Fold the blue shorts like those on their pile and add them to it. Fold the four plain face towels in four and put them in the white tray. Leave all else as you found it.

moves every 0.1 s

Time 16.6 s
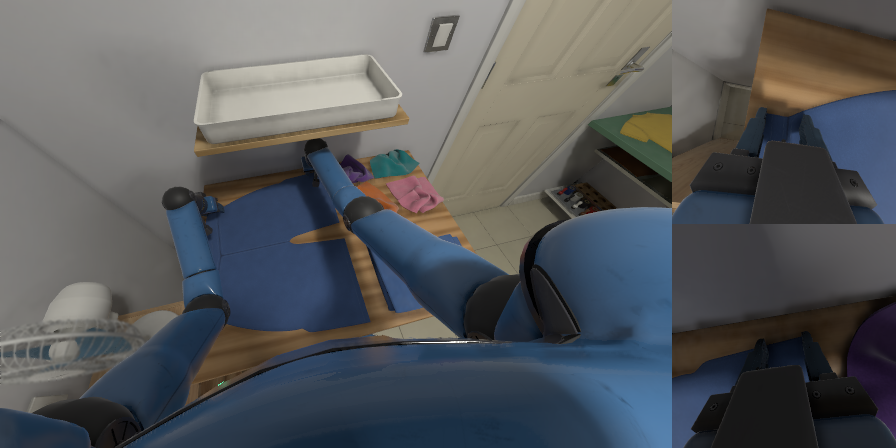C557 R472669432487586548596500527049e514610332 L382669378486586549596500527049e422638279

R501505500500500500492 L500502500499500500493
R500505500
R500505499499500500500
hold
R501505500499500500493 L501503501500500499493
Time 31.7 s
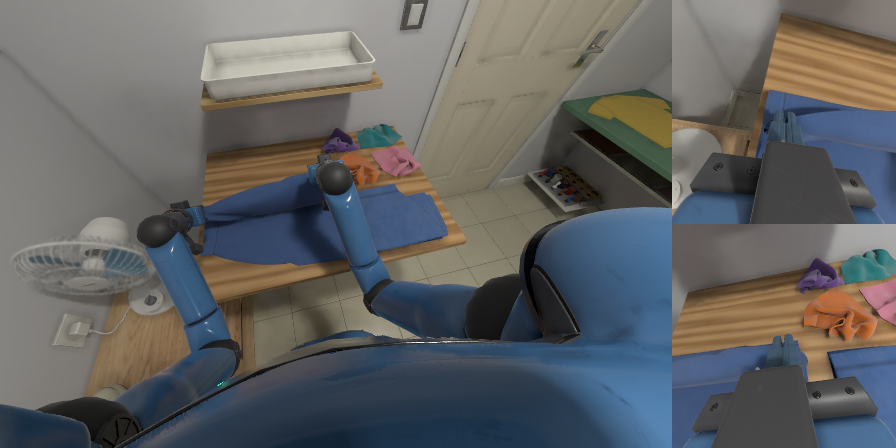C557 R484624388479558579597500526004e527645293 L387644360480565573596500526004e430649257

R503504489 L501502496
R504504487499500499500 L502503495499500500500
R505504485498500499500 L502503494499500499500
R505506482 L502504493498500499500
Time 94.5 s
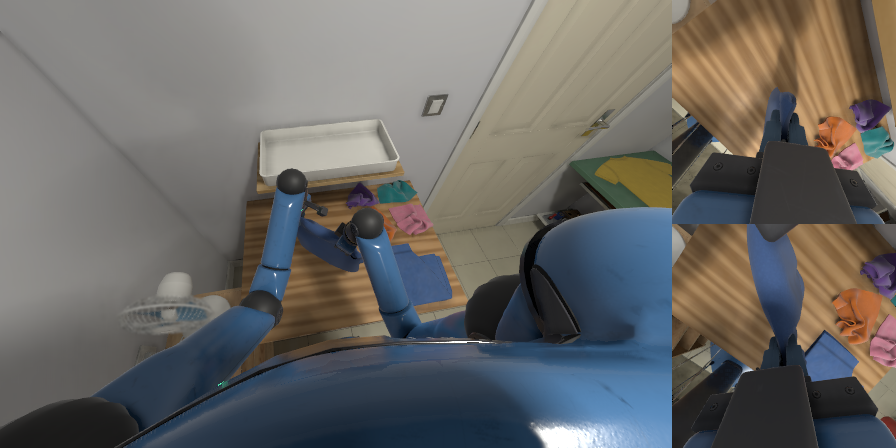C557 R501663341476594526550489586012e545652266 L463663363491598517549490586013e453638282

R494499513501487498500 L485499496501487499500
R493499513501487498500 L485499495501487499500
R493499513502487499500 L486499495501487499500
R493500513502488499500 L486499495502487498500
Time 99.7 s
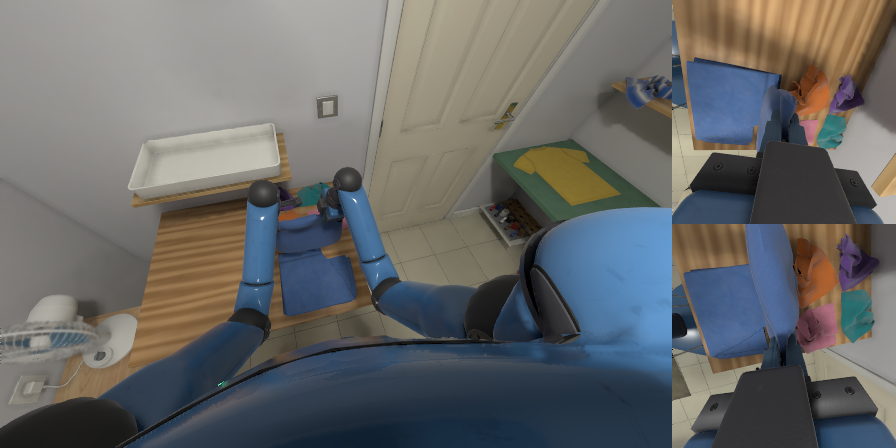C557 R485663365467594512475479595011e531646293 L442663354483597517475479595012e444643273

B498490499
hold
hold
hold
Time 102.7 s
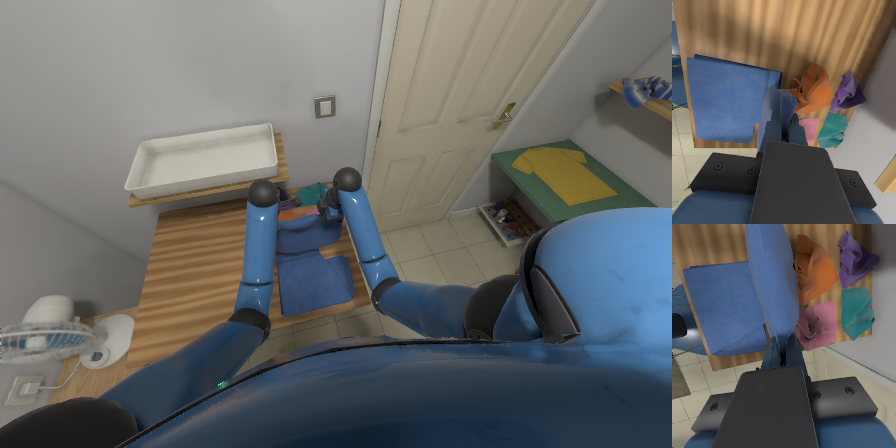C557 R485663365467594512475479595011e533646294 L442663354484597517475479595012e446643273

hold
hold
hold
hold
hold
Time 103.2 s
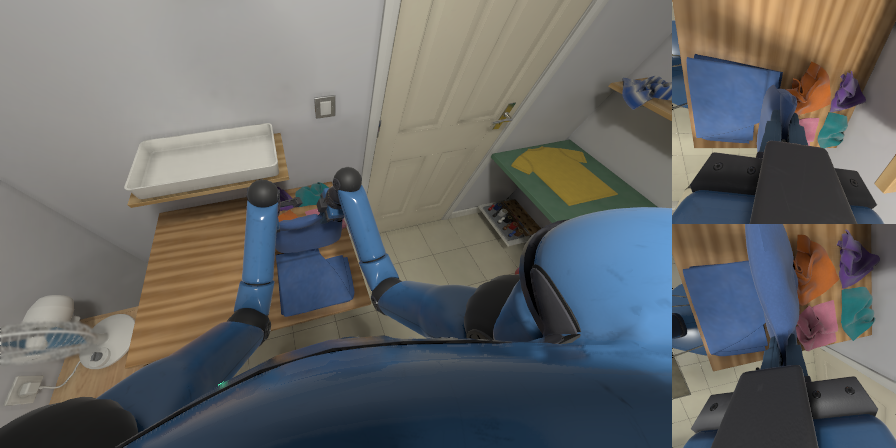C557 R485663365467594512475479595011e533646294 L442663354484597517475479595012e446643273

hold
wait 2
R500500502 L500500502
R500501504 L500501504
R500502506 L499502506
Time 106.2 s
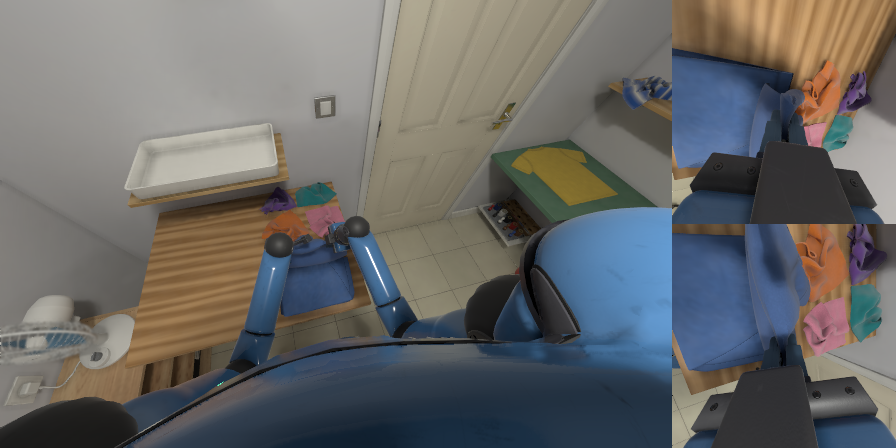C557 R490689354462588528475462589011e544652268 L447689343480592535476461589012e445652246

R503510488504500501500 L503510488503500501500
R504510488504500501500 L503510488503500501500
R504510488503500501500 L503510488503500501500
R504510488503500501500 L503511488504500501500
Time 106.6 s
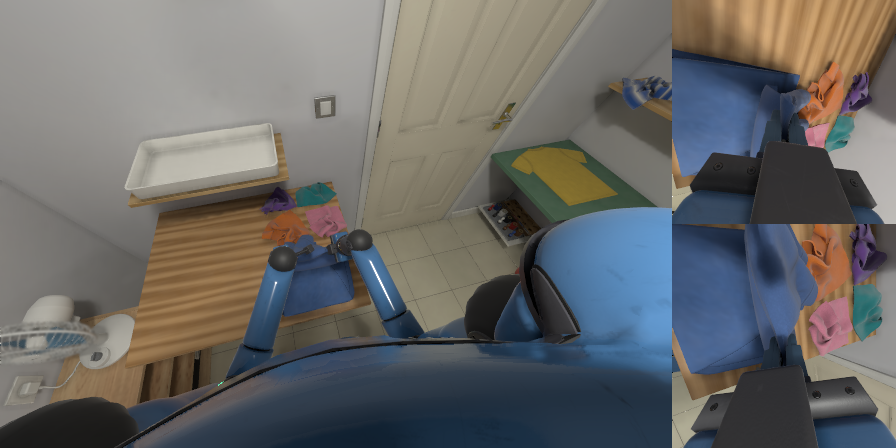C557 R491694349461586532476457587011e548653260 L448694338478590539476457587012e444652239

R503511488504500501500 L503511488504500501500
R503511488504500501500 L503511488503500500500
R503511488503500501500 L503510489503500500500
R503510489503500501500 L503511489504500501500
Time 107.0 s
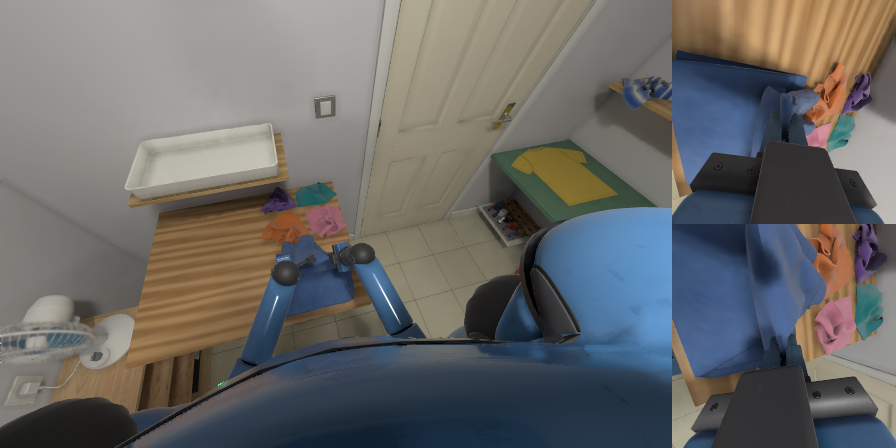C557 R492699344459584536477452585011e552652252 L450699333477587543477452584012e442653231

R503511489504500501500 L503511488504500501500
R503511489504500501500 L503511488503500501500
R504511489504500500500 L503511489503500501500
R504511489503500500500 L503511489503500501500
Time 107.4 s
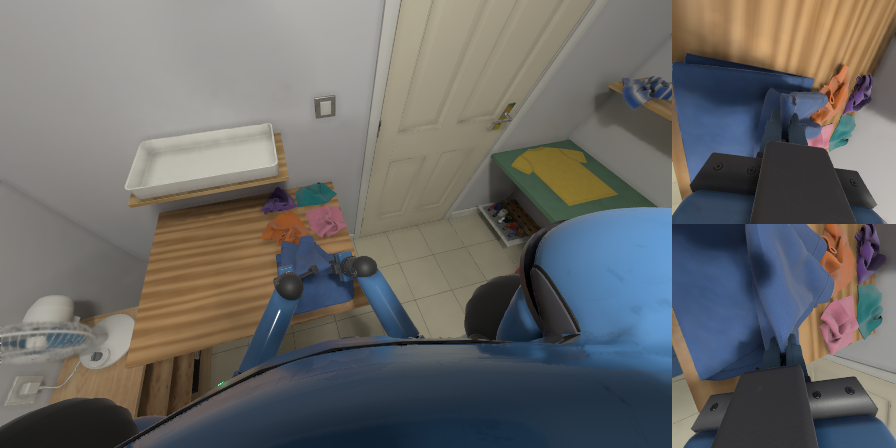C557 R494704339459581541477447582011e555651246 L451704328476585548477447582012e440652225

R503511489503500501500 L503511489503500500500
R503511489504500501500 L502511489504500501500
R503511489504500501500 L503512489504500501500
R503512489503500501500 L503512489503500501500
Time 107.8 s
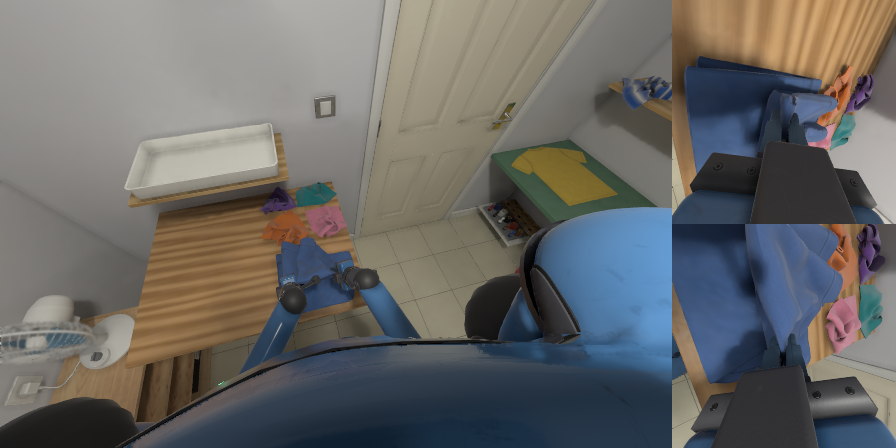C557 R495709335457579545478443579011e559649241 L452709323474582552478443579012e437651220

R503512489503500501500 L503511489503500501500
R503511490503500501500 L503511490503500500500
R503511490503500501500 L502511490503501500500
R503510490503500500500 L502510491
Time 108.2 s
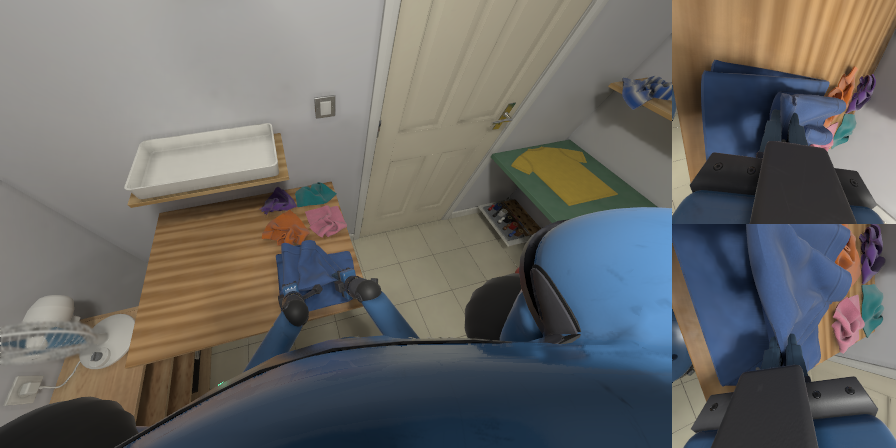C557 R496714330456576548479440577011e562648237 L453714319474579555479439577012e435651216

R502509491502500500500 L502510491502500501500
R502509493502500501500 L502509492
R502508494 L502508493502500500500
R502507494502500500500 L501507494502500500500
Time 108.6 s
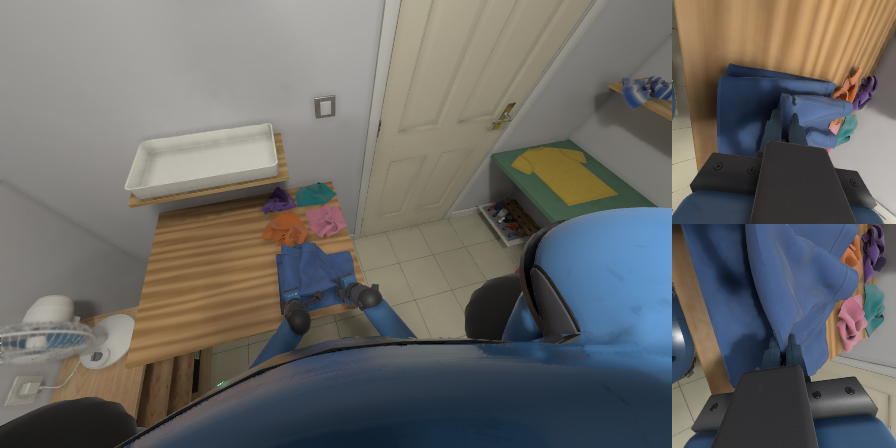C557 R497718327456574550479437575011e564647235 L454718315473577557479437575012e433650215

R502506495 L501506494
R502505495501500500500 L501505495501500501500
R501505496 L501505496
R501504497501500500500 L501504497501500500500
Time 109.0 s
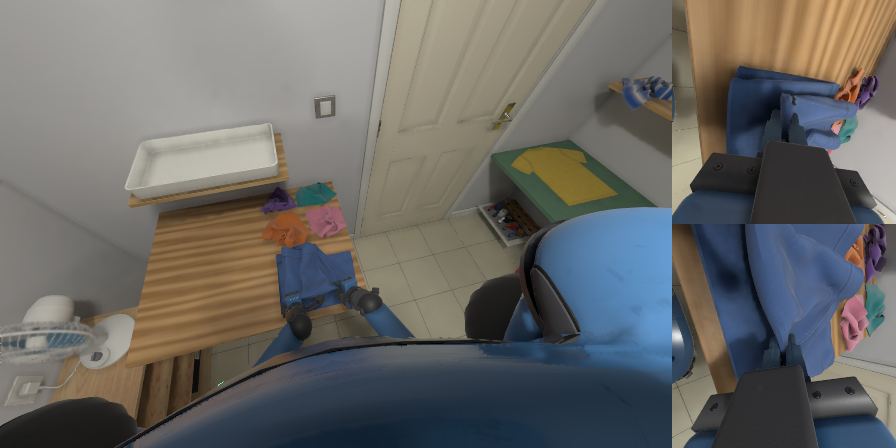C557 R498721325456574551479436574011e566646235 L455721314473576559480436574012e432650215

R501503498 L501503497
R501502498
hold
hold
hold
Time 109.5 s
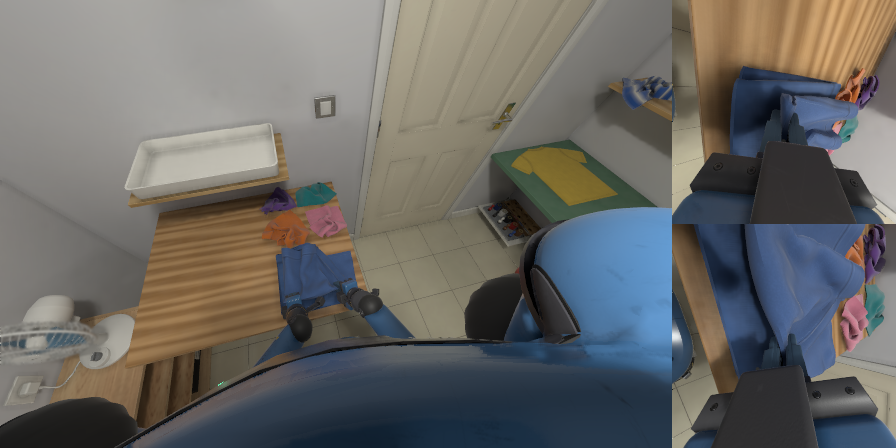C557 R498721325456573552479436574011e566646234 L455721313473576559479436574012e431650215

R500501498 L499500498
R499501496 L499500496
R499502494 L498501495
R499502493 L498501493
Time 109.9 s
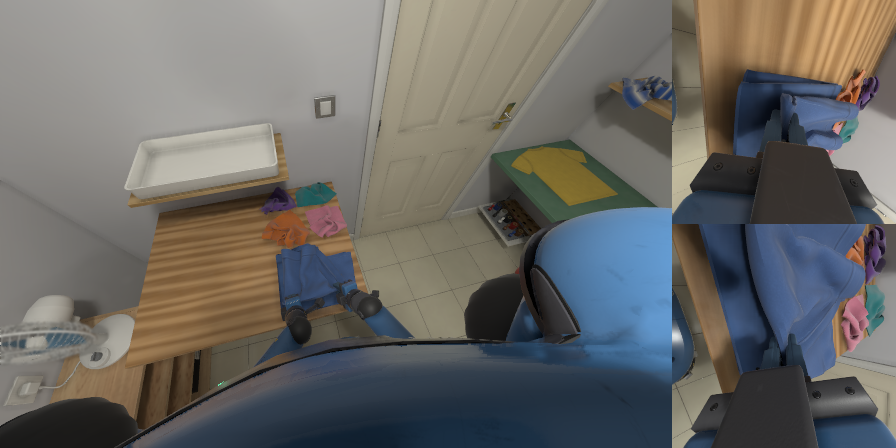C557 R497721323456573552480435573012e567646234 L455722311473576559480436574012e430650214

R498502492 L498501492
R498502491 L498501492
R499503492 L498502492
R499503492 L498502493
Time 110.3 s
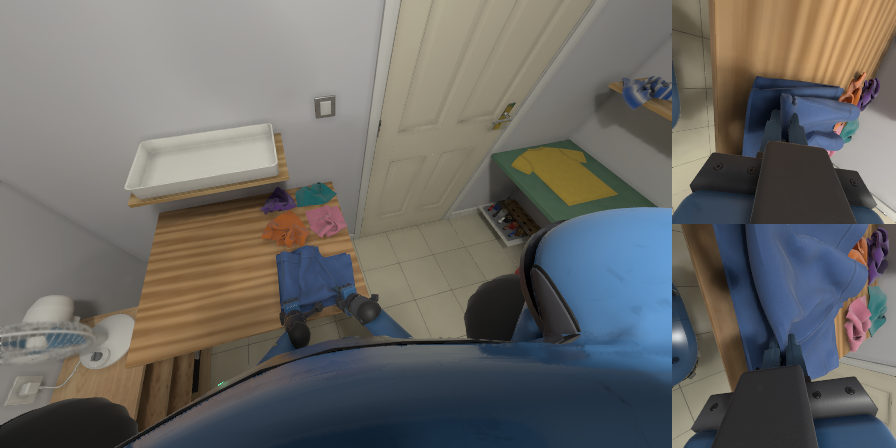C557 R497722320456573552480436574011e570645235 L454722308473576559480435574012e428649212

R498502493 L498501494
R499501495 L499501495
L499501497
L499500498
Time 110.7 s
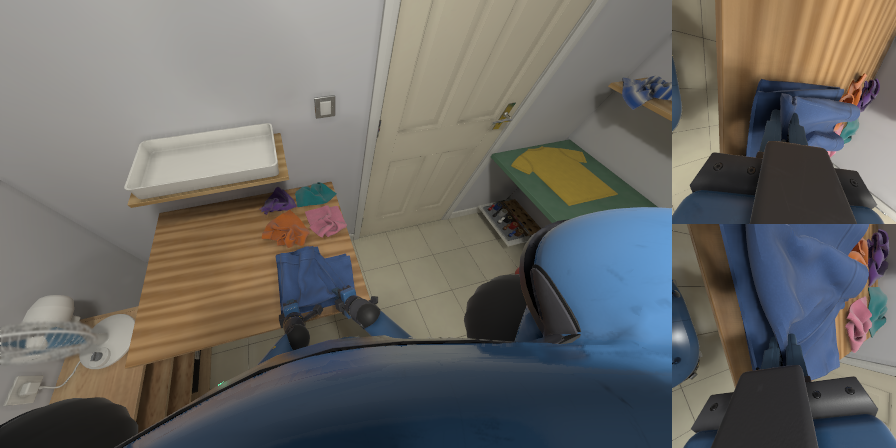C557 R496722318456573552479435574011e572645235 L454723307473576559480435573012e427648211

R500501499
hold
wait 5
R500500499500500500511 L500500499500500500510
R500499499499500500523 L499499499499500500522
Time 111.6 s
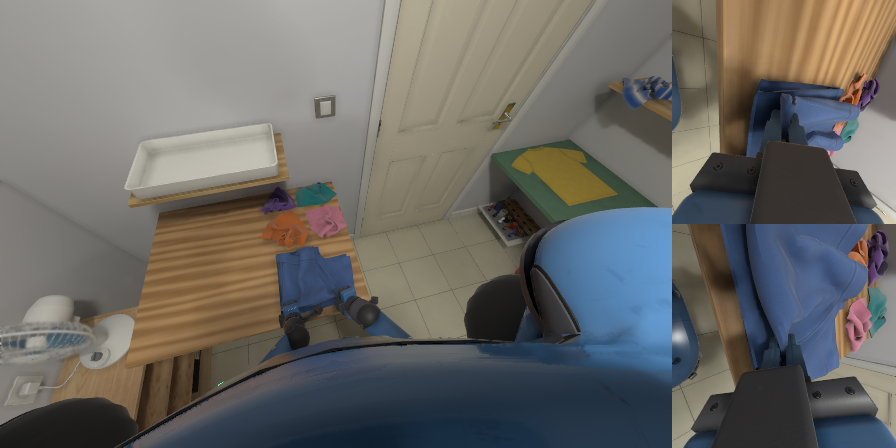C557 R496722318455573552480435573011e572645235 L454723306473576559480435573012e427648211

R500499500499500500500 L499498499
R499498500500500500525 L500498499500500501524
hold
R500501499 L500499501500500500500
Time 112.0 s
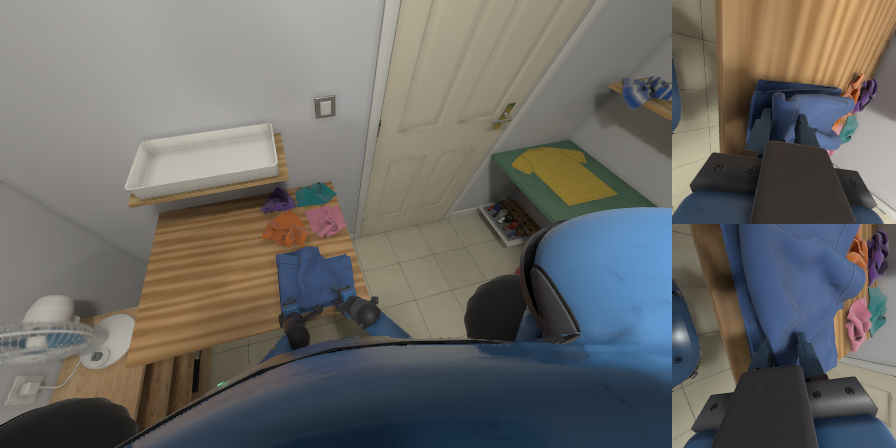C557 R496722318456573552479436574036e572645235 L453722307472576559480435573036e427648211

hold
hold
hold
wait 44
L500500500
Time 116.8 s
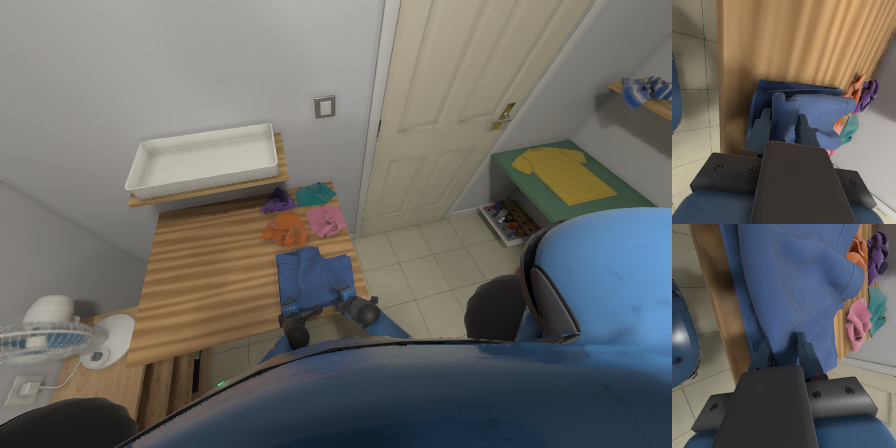C557 R496722318456573552480436574036e572645235 L453722306473576559480436574036e427648211

R501498499 L501499498
R504496496 L502496496
R506493493 L504493492
R507491491 L505490491
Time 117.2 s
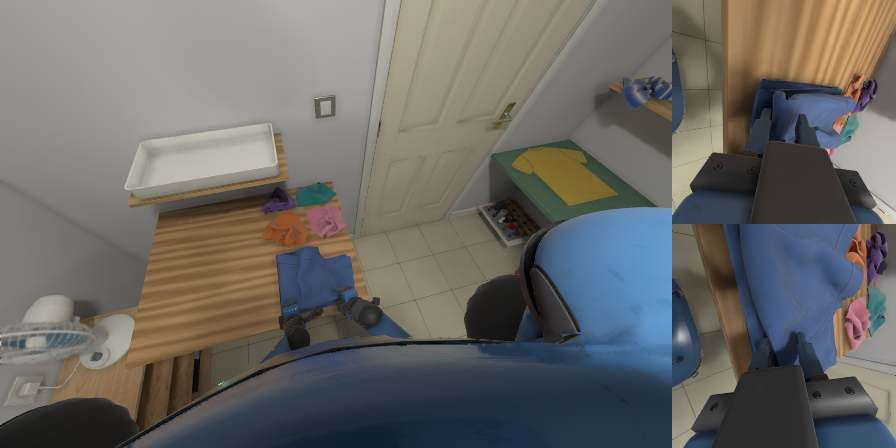C557 R498720316456573552480436574036e574644233 L454720304473576559480436574036e425648210

R506489492 L504488492
R505488494499501500500 L503488494499501500500
R503489497495505498500 L502488496495504499500
R502489499492510495503 L502488498491508499503
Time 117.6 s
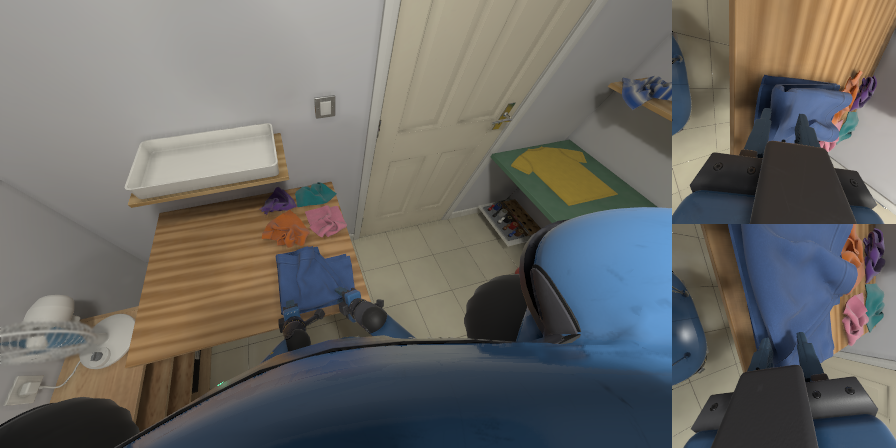C557 R500715314458575551481438576036e577642232 L456715302475578557481438576036e423647209

R502488500490513494500 L501488499490510499500
R502487500490514494500 L501488500490511499500
R501487500490514494500 L500487499489511499500
R501487499490514493500 L500486499489510499500
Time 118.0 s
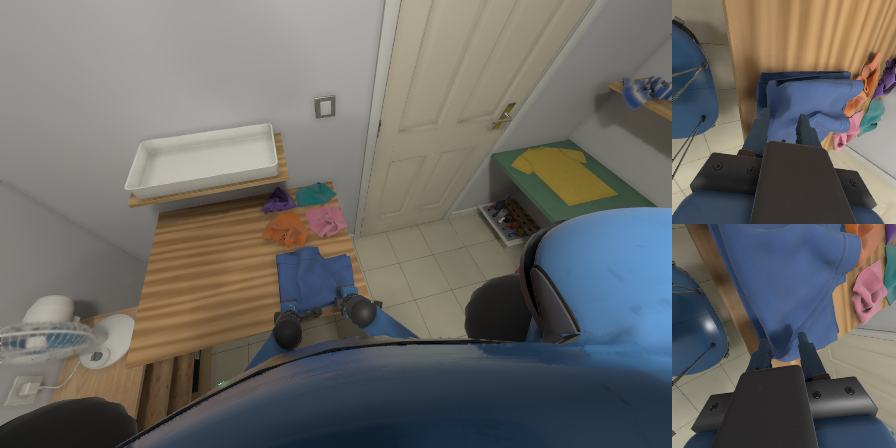C557 R501710314475586545493452587039e577644238 L456709301484587547494452587039e427646205

R499486500490513494500 L500485500490510499500
R498486500491512495500 L500487501491510499500
R497490499492509496500 L499490501493507500500
R498493499495506497500 L499493501495505500500
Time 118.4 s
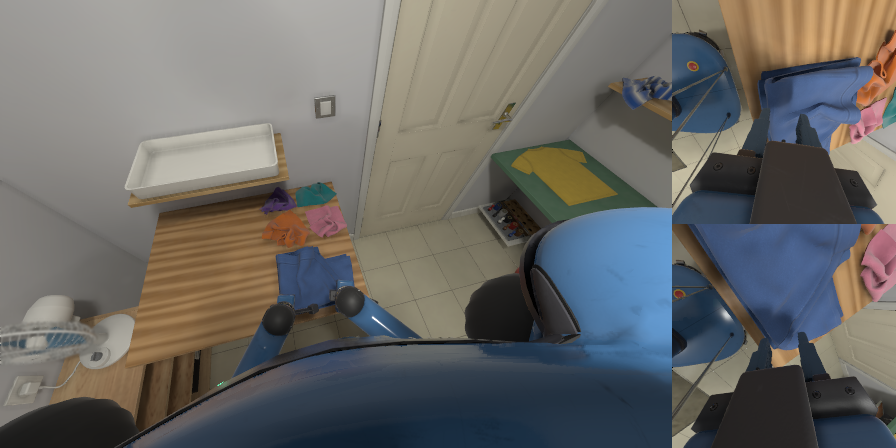C557 R500704313490592537506464593039e571648244 L456704301491593537506464593039e432647205

R499496500497503498500 L500496500
hold
hold
hold
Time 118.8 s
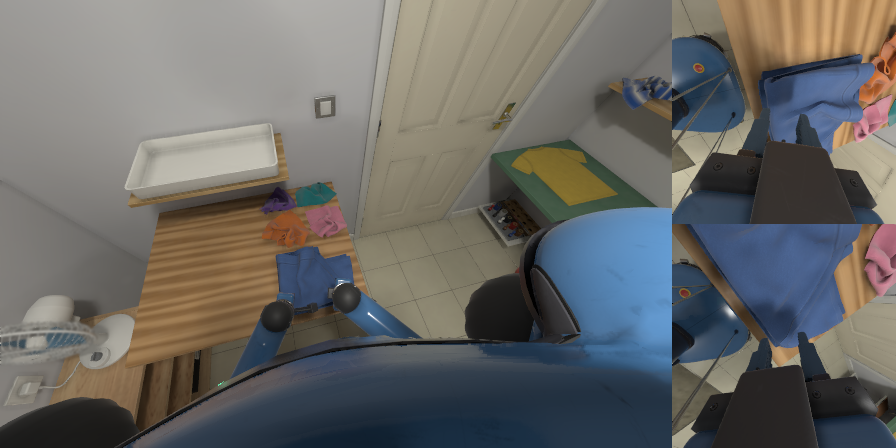C557 R500703313492594534507466594039e569648246 L456703301492593535508466594039e432648206

hold
hold
L499501500
R499501501
L499500500
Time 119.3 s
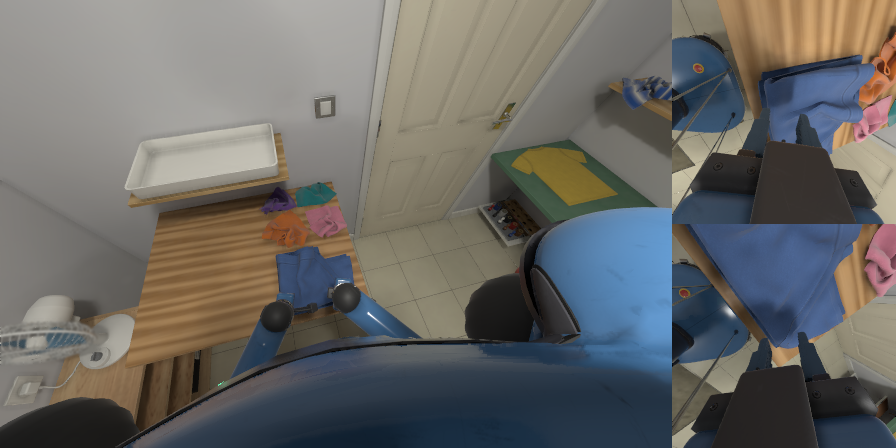C557 R500703313492594534507466594039e569648246 L456703301492593535508466594039e433648206

hold
hold
hold
R497500504 L495499502499502501500
R492500509499499499500 L490498504499504502503
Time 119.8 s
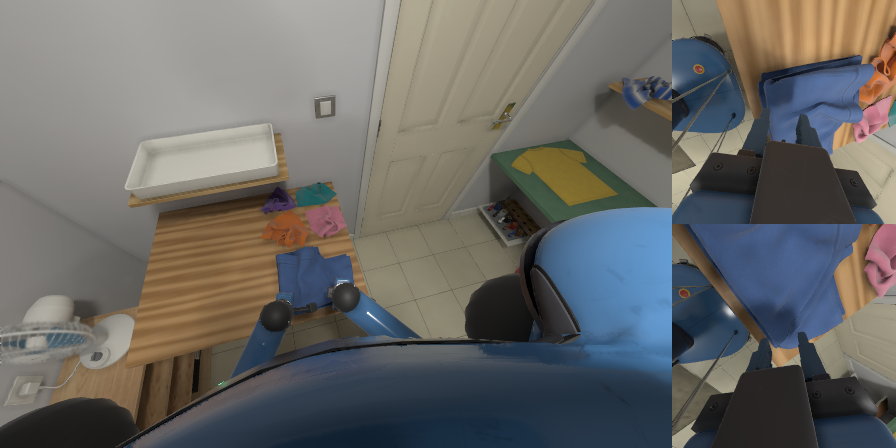C557 R499703314492594534507466594039e568649246 L455703301492594534509466594039e433648206

R487500515497498498500 L483496507499507503500
R482500520496497498500 L477495510498509504506
R479501525495497498500 L472495512497511506500
R479502527495496498500 L469494513497512506506
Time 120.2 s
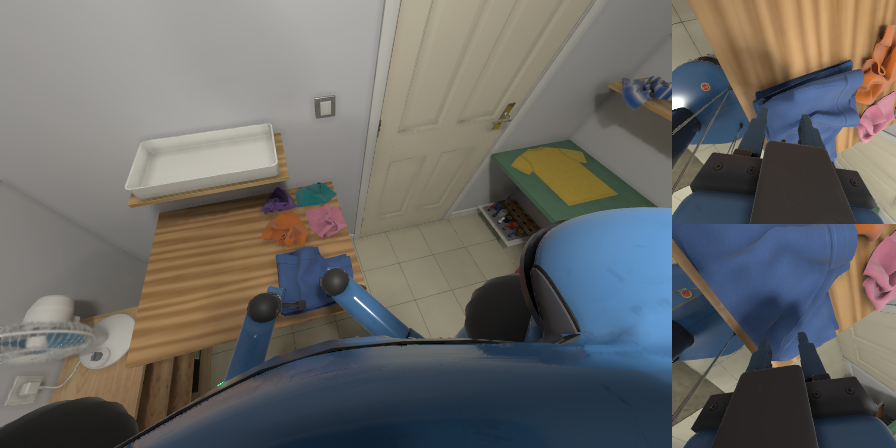C557 R492704323494596529503471596039e556652254 L445701305491594533523470592045e439649207

R479502528495496498500 L467493513497512506500
R479502528495497497500 L468493513497513507503
R480502527495497497500 L468493513497513507500
R482503527495496498500 L467493513497513507500
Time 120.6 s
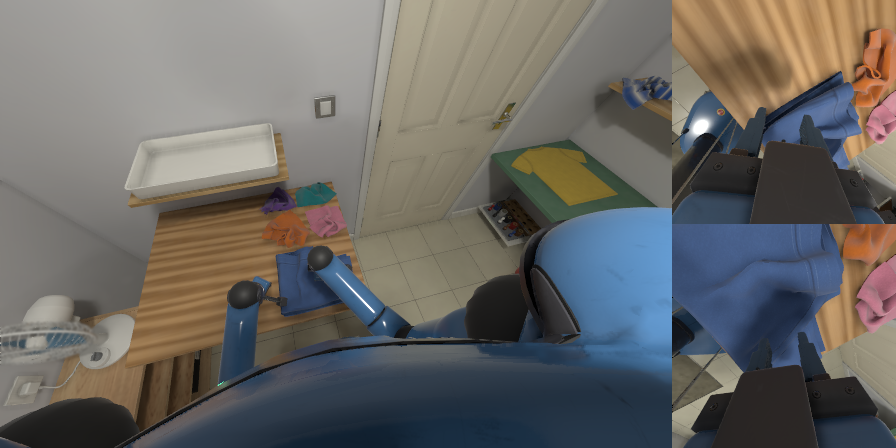C557 R483705335496598521496479598039e542652267 L431698311488595530543477587050e444651214

R483504527495496498500 L467494513497513507500
R484504527495497497500 L468494513498513507505
R483507529497498498500 L467493513497513507500
R483511531 L467493513497513507500
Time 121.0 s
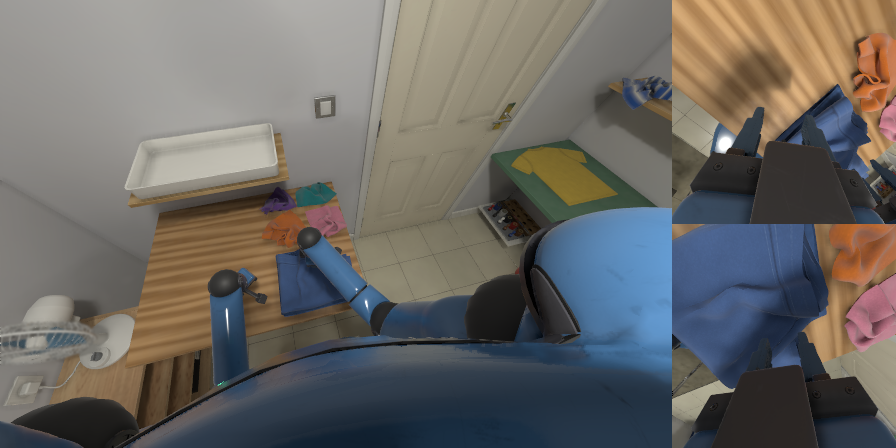C557 R475708347499599514491486599039e530649280 L416695316485595529562486577055e445652223

R485516530 L468493514497512506500
R487520526 L468493513497512506504
R492522516 L471493512498512506500
R497521507 L475494510498510506500
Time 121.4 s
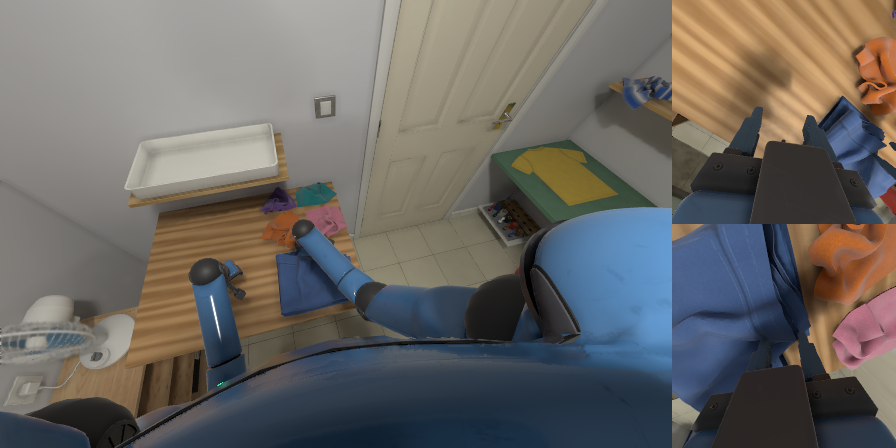C557 R469716358499599514491486599039e522644290 L402693322482594528576495564059e443653233

R500518501 L481495507498507504500
R501513499 L488496504499505503500
R501508499 L494498502
hold
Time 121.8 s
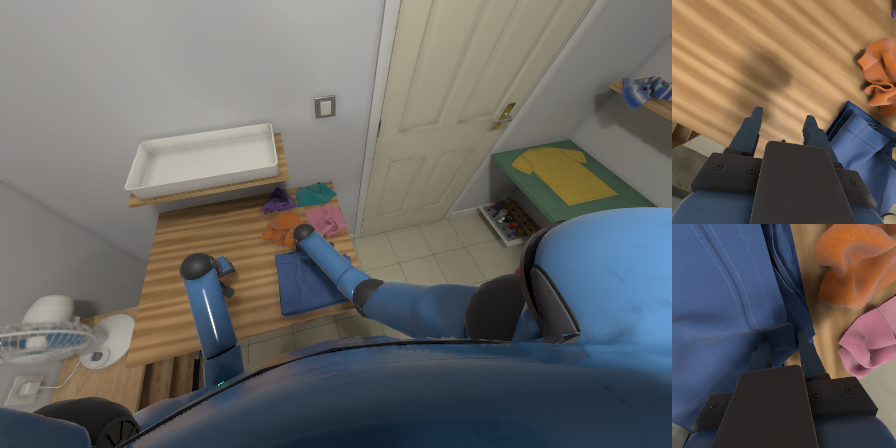C557 R469722358499599514491486599039e521644292 L396691324480594528582500558059e441652237

hold
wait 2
L500499500
R500501499
hold
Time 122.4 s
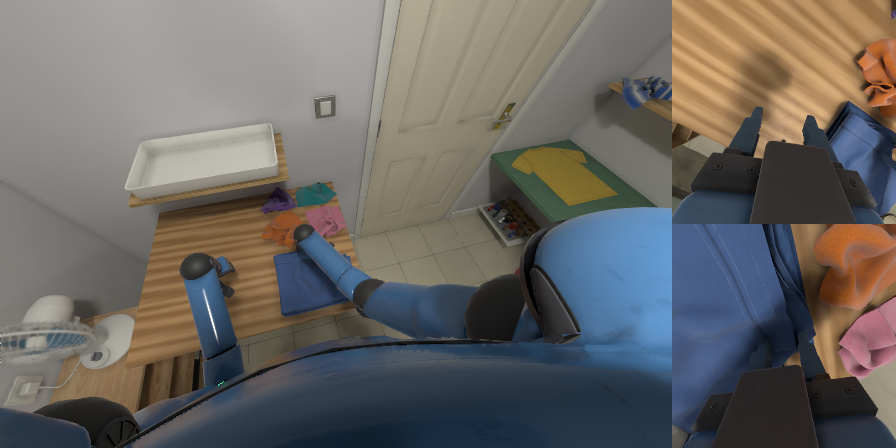C557 R469723358499599514491486599039e521644292 L396691324480594528581500558059e441652237

R500502500
hold
hold
R501500500
R502500501
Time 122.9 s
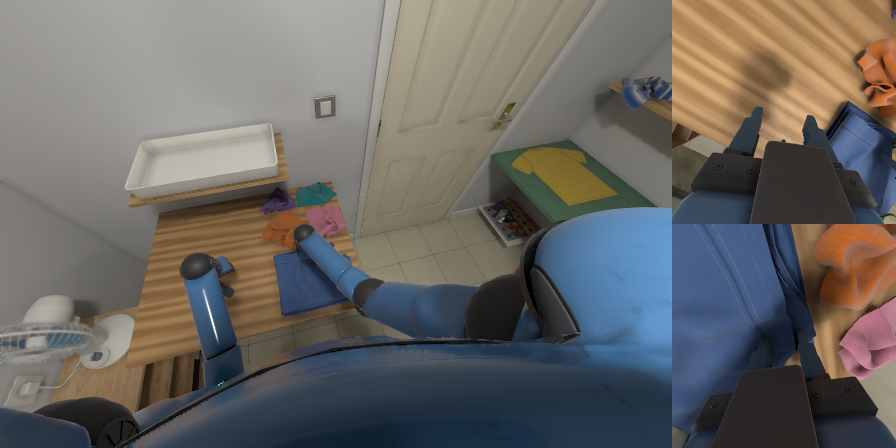C557 R469723358499599514491486599039e521644292 L396691324480594528581500558059e441652237

R504501502
R506501502
R506501502
R506501502500499500500
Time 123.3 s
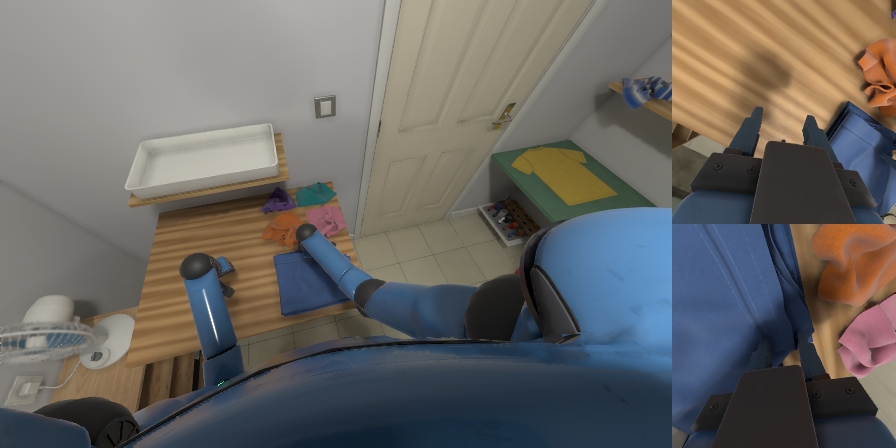C557 R471723359499599514491486599039e522644292 L396691324480594528581500558059e441652237

R506501502
R506501503
R506500503
R506500503
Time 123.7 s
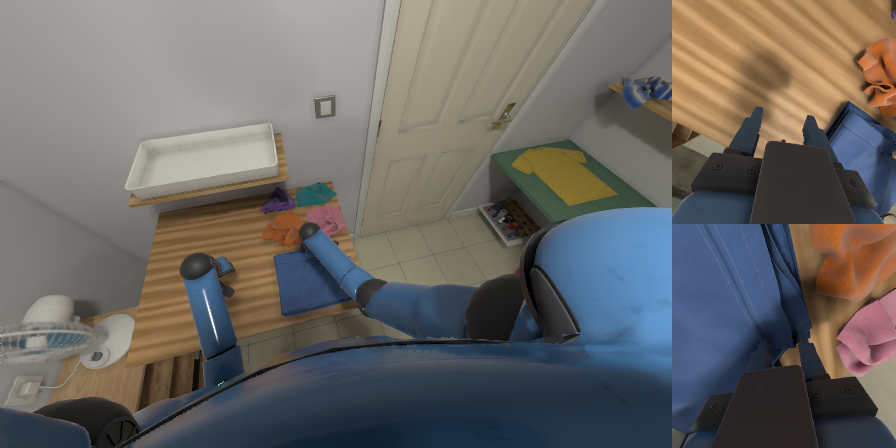C557 R474723360498599514490486599039e523644292 L396691324480594528581500558059e441652237

R506501503
R506501503
R505500502
R504500501
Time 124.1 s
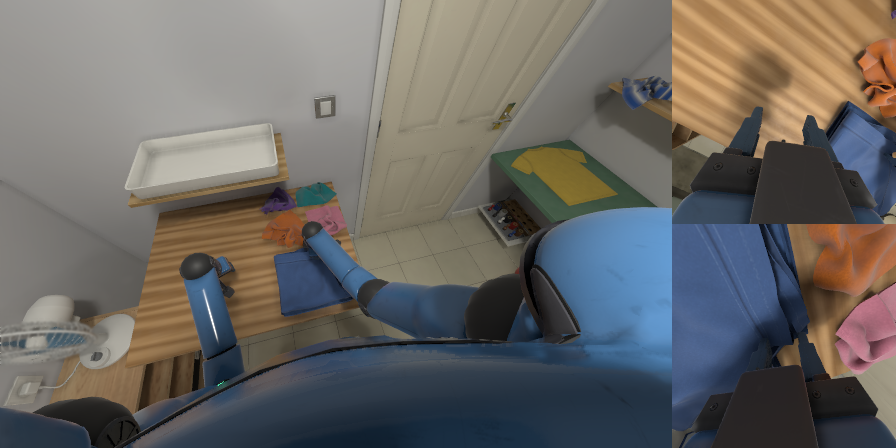C557 R476723361498599514490486599039e524644292 L396691324480594528581500558059e441652237

hold
hold
hold
R500493500
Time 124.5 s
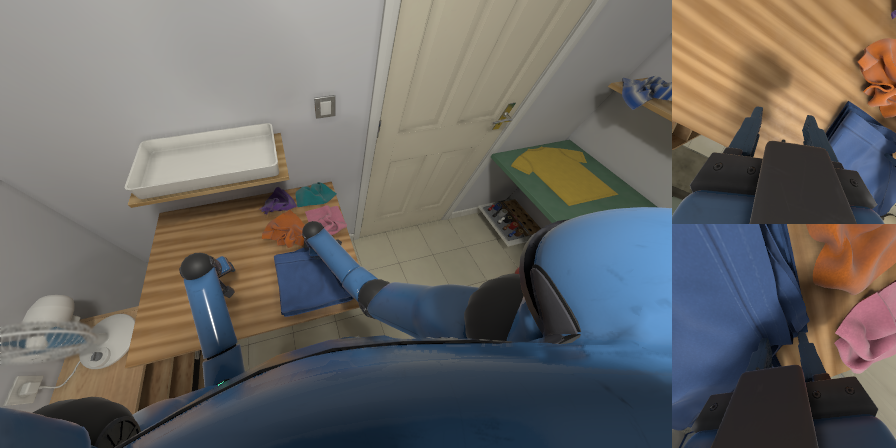C557 R476723361499599514490486599039e524645292 L396691324480594528581500558059e441652237

R501485500
R500480500500502501500
R500478500500505502504
R500477501500510503500
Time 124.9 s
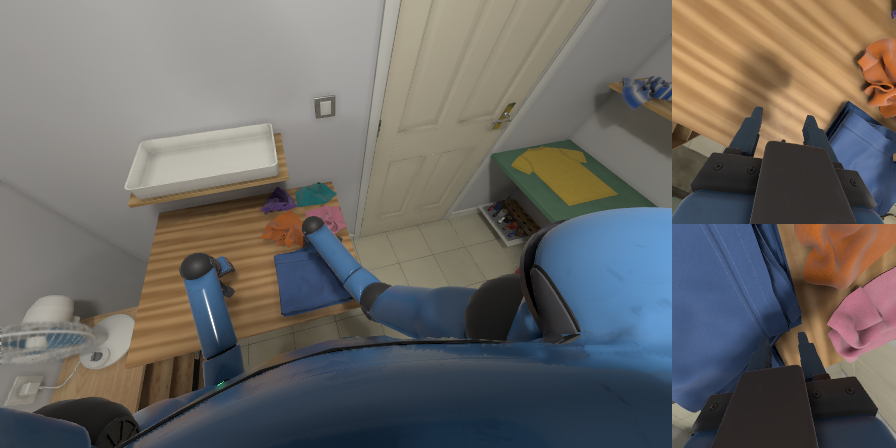C557 R476714361497599514496486599039e526646290 L396691324480594528581500558059e441652237

R501477501500514505506
R503478501500515506500
R505480501500516506500
R506482501500516506500
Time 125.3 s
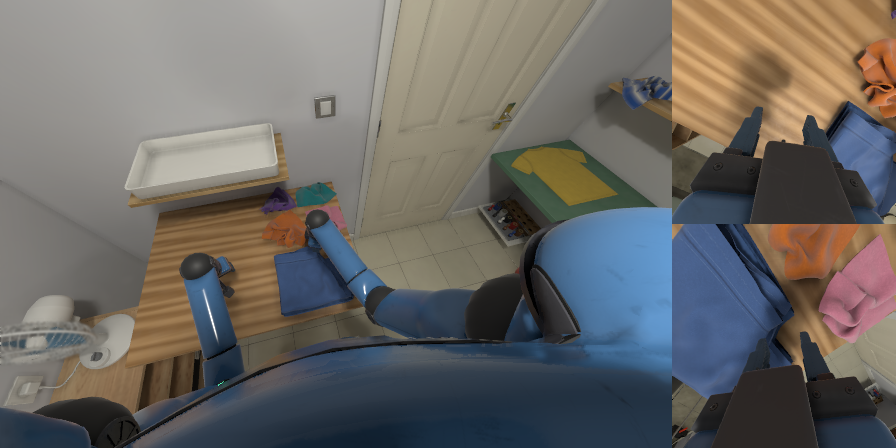C557 R478704362492598516521486597045e528647288 L396691324480594528581500558059e441652237

R508483501501516506505
R510484502501516506500
R511485502500515506500
R512486502500515506500
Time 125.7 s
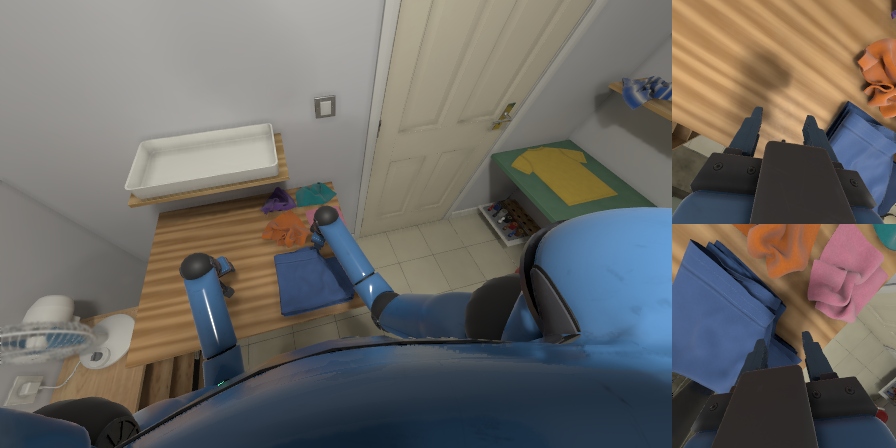C557 R482697363487597519544489589050e532648285 L396691324480594528581500558059e441652237

R514487503500516506505
R516490503500516506500
R517491503501515506500
R519493503501515506500
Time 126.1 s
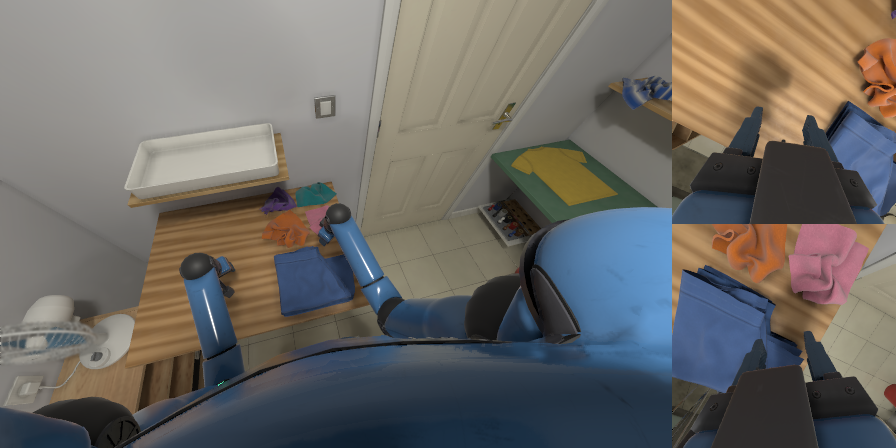C557 R490693364483596523565494575055e536650281 L396691324480594528581500558059e441652237

R520494503500516506504
R518496503500514505500
R516498502500511504500
R512499502500508503500
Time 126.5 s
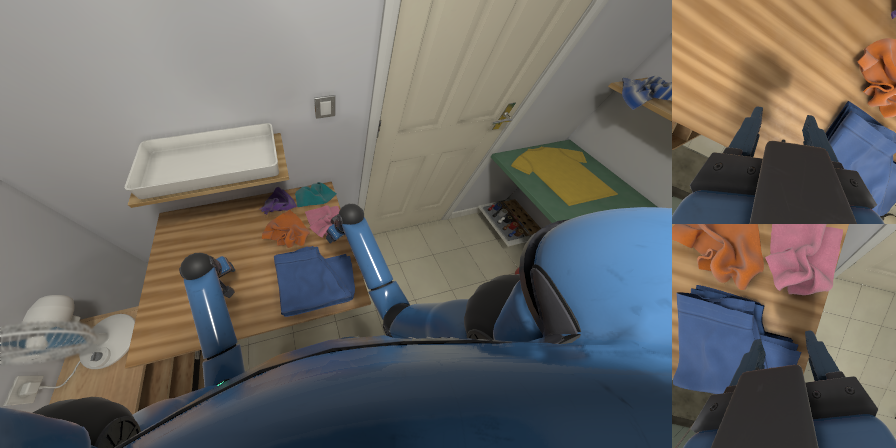C557 R497691365480594527579499561059e540651278 L396691324480594528581500558059e441652237

R509499502500506502500
R505499501 L500500500
hold
hold
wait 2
